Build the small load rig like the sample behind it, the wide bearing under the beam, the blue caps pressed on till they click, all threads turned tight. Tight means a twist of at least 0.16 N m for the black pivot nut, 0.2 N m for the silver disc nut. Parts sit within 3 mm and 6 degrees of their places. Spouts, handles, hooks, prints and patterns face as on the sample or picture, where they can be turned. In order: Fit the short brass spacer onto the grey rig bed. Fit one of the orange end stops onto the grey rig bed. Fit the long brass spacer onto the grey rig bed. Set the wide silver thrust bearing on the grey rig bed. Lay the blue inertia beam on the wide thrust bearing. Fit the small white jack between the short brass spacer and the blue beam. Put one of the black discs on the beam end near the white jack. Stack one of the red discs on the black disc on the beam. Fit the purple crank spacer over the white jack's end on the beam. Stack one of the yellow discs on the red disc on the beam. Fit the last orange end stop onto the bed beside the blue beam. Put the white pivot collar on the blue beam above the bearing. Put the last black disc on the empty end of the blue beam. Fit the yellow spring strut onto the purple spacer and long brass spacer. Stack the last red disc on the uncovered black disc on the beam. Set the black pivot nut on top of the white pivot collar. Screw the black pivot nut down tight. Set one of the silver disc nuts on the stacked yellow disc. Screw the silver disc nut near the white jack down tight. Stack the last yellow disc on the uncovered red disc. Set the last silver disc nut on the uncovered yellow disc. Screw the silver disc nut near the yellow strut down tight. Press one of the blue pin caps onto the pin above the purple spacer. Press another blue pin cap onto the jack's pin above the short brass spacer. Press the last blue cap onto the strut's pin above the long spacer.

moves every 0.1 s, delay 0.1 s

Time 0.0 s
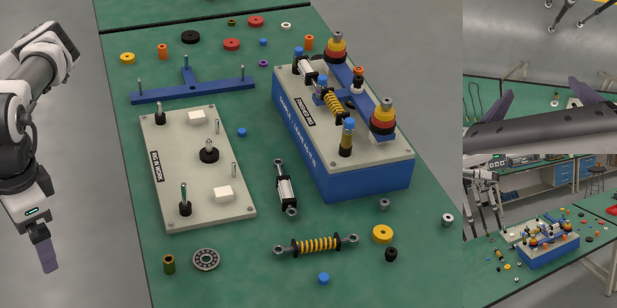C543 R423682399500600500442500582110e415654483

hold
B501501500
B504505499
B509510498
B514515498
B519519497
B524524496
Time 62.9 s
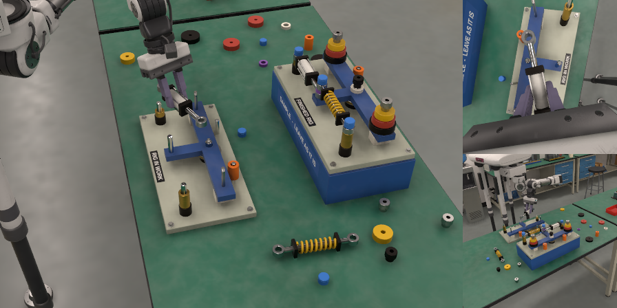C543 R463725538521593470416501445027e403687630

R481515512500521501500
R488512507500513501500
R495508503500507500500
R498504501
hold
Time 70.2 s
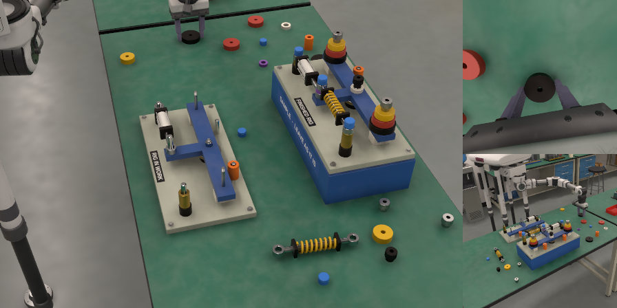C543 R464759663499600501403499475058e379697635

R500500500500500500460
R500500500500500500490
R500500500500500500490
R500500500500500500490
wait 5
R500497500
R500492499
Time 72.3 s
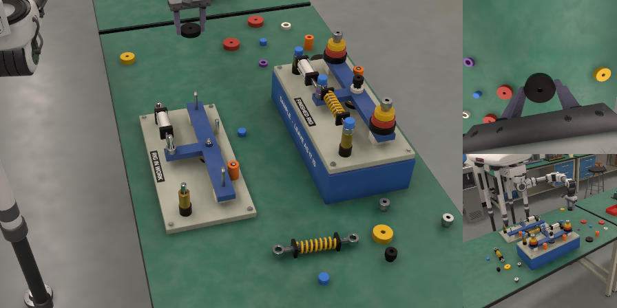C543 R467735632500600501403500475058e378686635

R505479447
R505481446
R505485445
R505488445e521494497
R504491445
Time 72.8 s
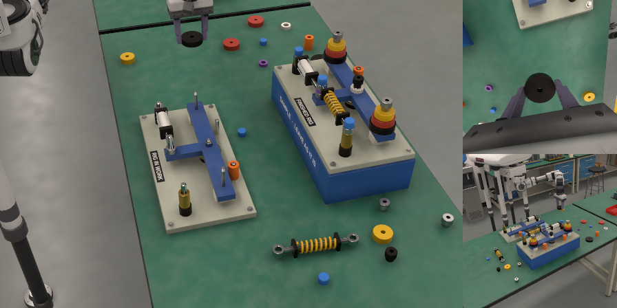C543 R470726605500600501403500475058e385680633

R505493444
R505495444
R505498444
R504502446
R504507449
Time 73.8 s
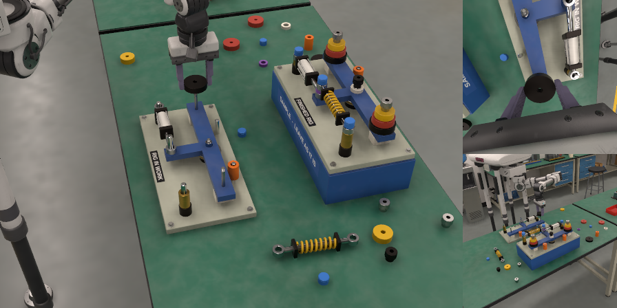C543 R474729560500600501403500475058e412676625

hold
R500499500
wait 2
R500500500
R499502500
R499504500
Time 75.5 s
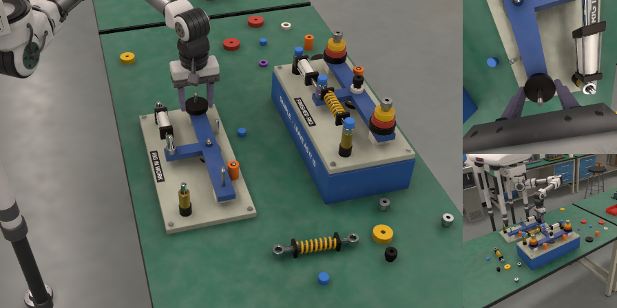C543 R474745560500600501403500475058e413683625

R500500500
hold
hold
R500500500500500500512
hold
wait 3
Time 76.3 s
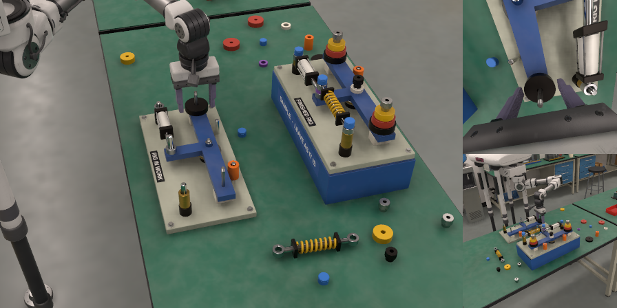C543 R474746560500600501403500475070e413683625

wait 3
R500496500
R500491501500501500500
R501485505500502500500
R502483512500503500503
R505486523500504500500e488499505
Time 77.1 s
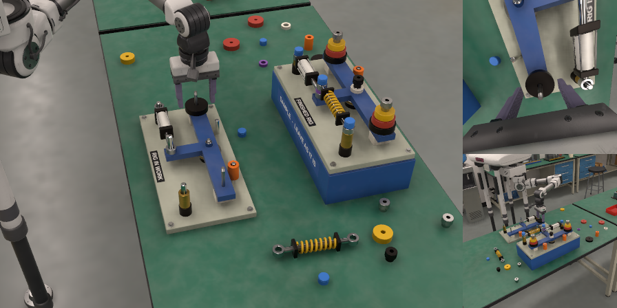C543 R474741561500600501403500477070e413682626

R508491534500505500500
R511498544500507500500
R513503551500508500500
R513507554500508500500
R513507554500508500500
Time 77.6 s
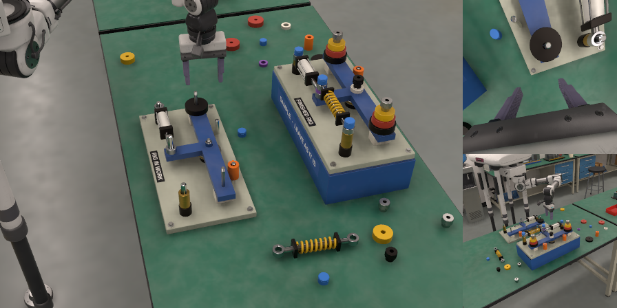C543 R479739581500600500401500488073e404683629

R513507554501509500500
R513507554501509500500
R513507554501509500500
R513507554500508500500
R513507554500508500500
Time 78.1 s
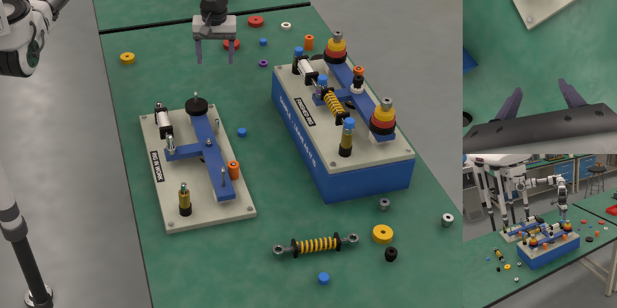C543 R485743608499600501400499503073e399686631

R513507553500508499500
R513507553501509499500
R513507553501509500500
R513508552501508500500
R512509549500508500500
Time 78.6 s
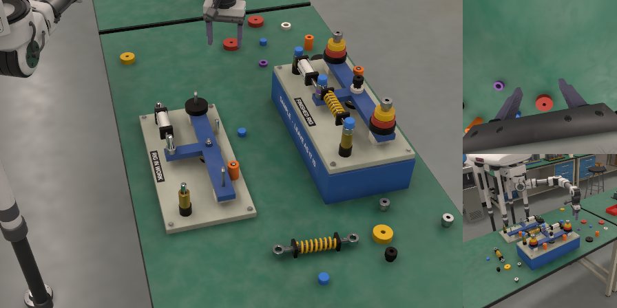C543 R492746636499600500402499518073e402689630

R510511541500507499500
R508512531501505499500
R506511518501503500500
R503508508501502500500
R501504502
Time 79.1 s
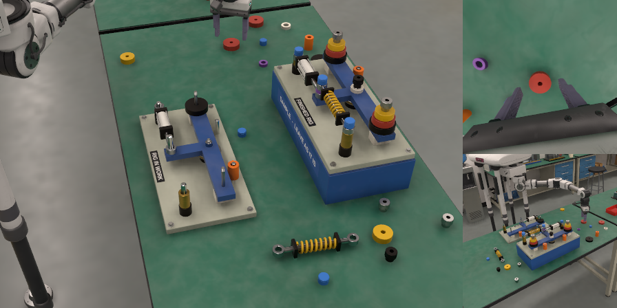C543 R496752652499600500404499527073e409692628

hold
hold
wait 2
R501503500
R501508500500500500490
R500513500
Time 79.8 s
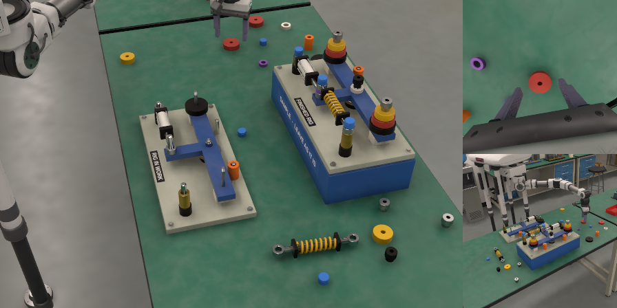C543 R496753652499600501404499527073e409692628

R500515500500500500478
R500513500
R500510500
hold
hold
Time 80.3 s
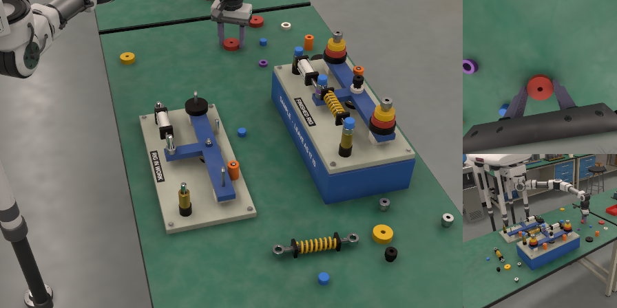C543 R496759652499600501404499528051e410695628

hold
R500500500500500500460
R500500500500500500460
R500500500500500500460
hold
R500500500500500500460
R500500500500500500490
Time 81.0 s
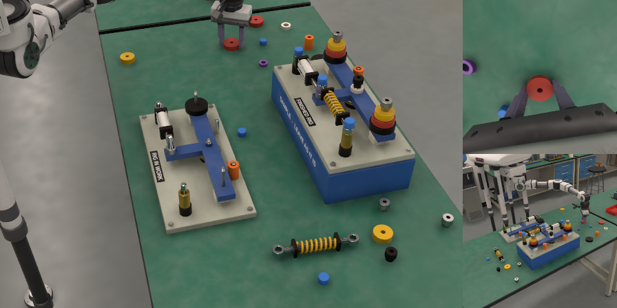C543 R496759652499600501404499528049e410695628

R500500500500500500490
R500500500500500500490
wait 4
R500497500
R499492499
R498483493500503500500
R497475486500506500500
R495468475500509500500
R493465466500512500500
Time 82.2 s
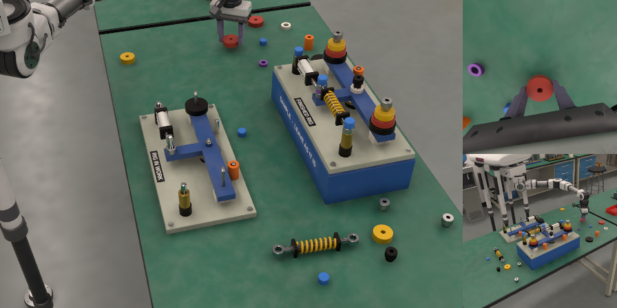C543 R495754650499600501405499531049e408692628

R490465459500515500500
R489467454499517500500
R488470450499517500500
R488472449500517501500
R487475448500517501500
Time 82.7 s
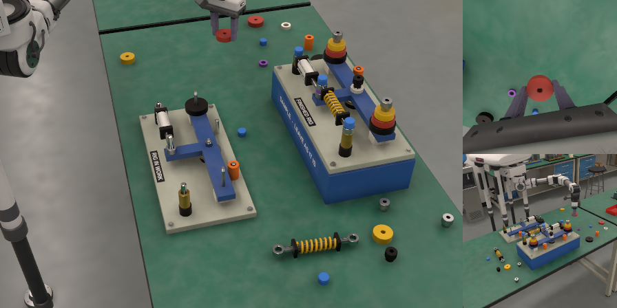C543 R490737629500600501416499554049e401684630

R487476447499517501500e497493500
R487479446499517500500e501495499
R487483445499517500500e503493498
R487487444499517500500e506493497
R487490443500517500500
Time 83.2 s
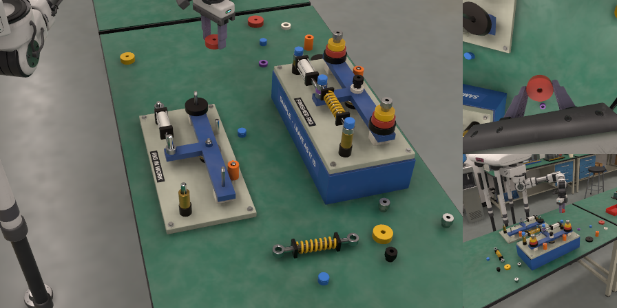C543 R484727603500600501435499576049e400679630

R487494443500517500500
R486497443500517501500
R487501445499517501500
R488506448499516500500
R490510457499513500500
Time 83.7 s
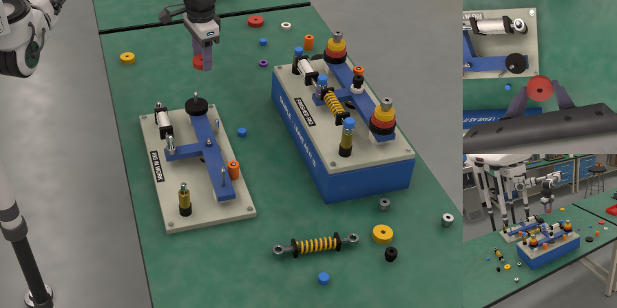C543 R477724574500600501460499592049e407677627

R492512468500510500500
R496510481500506500500
R498508491
R499504497499501500500
hold
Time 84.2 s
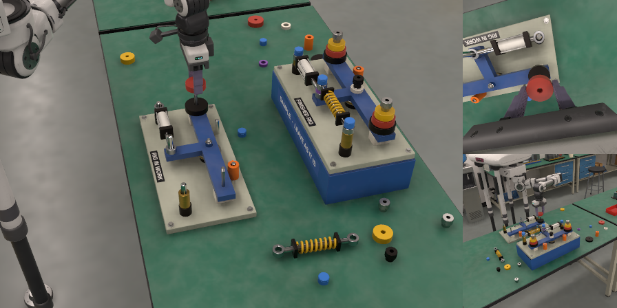C543 R474729560500600501475499597049e413679625

hold
R500500500
R500502500
R500505500
R500508500
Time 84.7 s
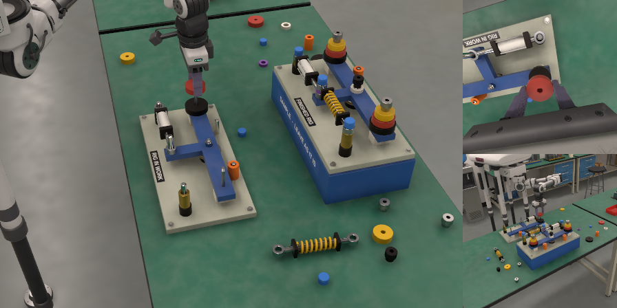C543 R474731560500600500475500597049e413680625

R500512500
R500516500
R500519501
R500519500
R500514500
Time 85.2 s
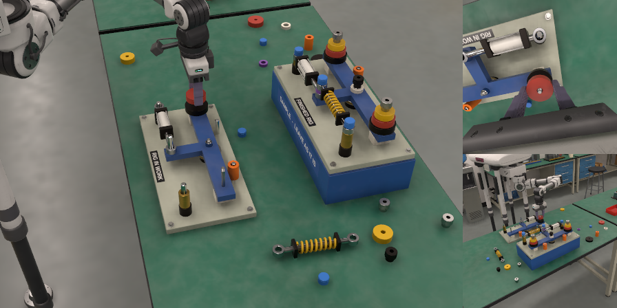C543 R474738560500600500475500597049e413683625

R500507500
R499502500
R499500500
hold
hold
R500500500500500500513
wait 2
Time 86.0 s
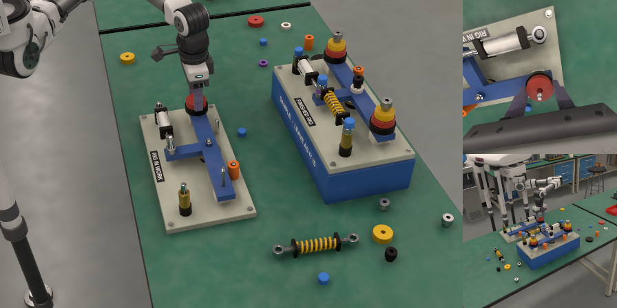C543 R474742560500600500475500597049e413685626

hold
hold
hold
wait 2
R500496500
R501491501
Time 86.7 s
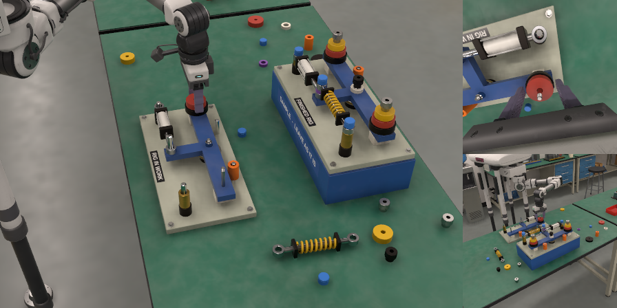C543 R474742560500600500476500597062e413685626

R503485504500498500500
R506483510500495500500
R513484520500492500500
R520489529500490500486
R526496538500488500500
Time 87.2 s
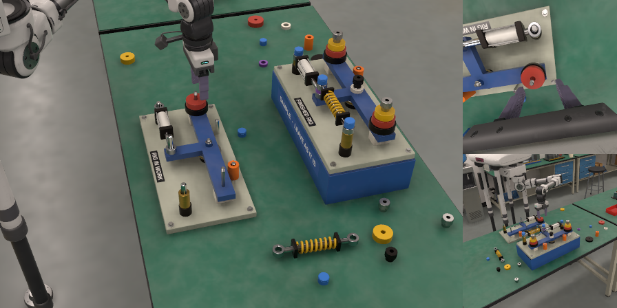C543 R478734565500600500468500595062e412682626

R528503543501486500500
R530507546501486500500
R530509546500486500500
R530509545500486500500
R530511545501485500500
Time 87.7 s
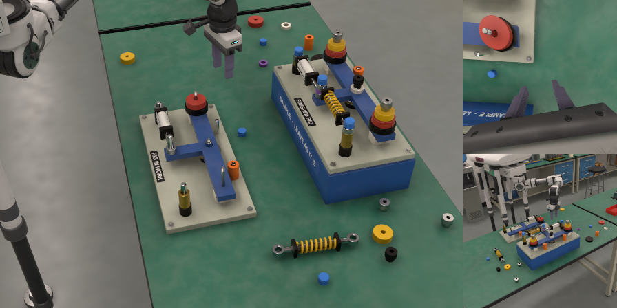C543 R492736587499600500446500584048e411682626

R531512545501485499500
R530514545500486499500
R530515545500486499500
R530515544501486500500
R529517542501486500500
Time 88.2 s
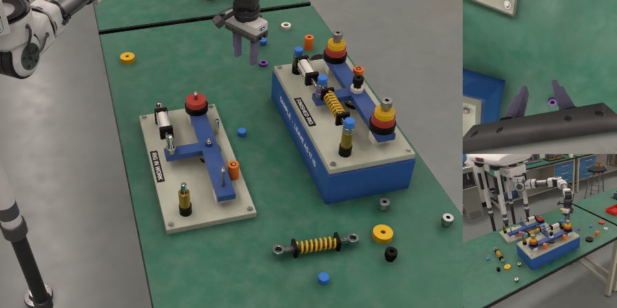C543 R507743610499600500427499568048e417686624

R527519540501487499500
R522520534501489499500
R517519525501491499500
R511515514501494500500
R506511506
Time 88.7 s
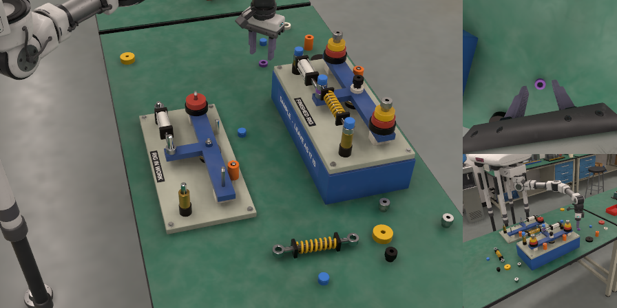C543 R518752627499600501415499553048e428691617

R502505502500499499500
hold
R500500500
hold
hold
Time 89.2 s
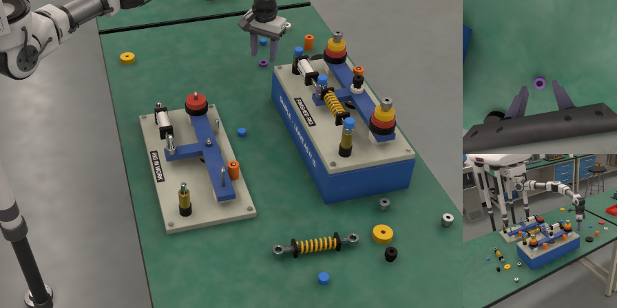C543 R519754628500600501414499551048e429692616

hold
R500503500
R500506500500500500490
R500510500
R500512500500500500478
R500511500
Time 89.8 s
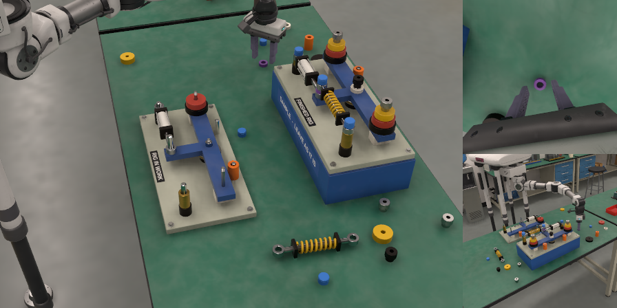C543 R519756628500600501414499551039e430693616

R500508500
hold
hold
hold
R500500500500500500474
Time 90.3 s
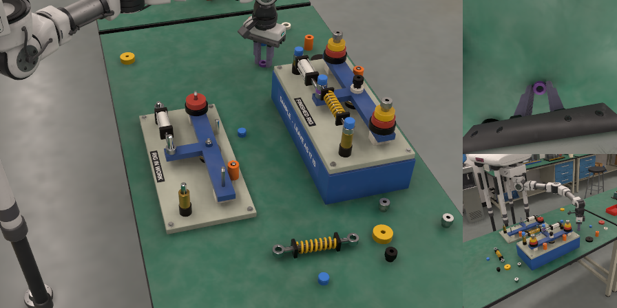C543 R518760628500600501414499551026e430695616

hold
hold
hold
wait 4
R500496499
R500492498
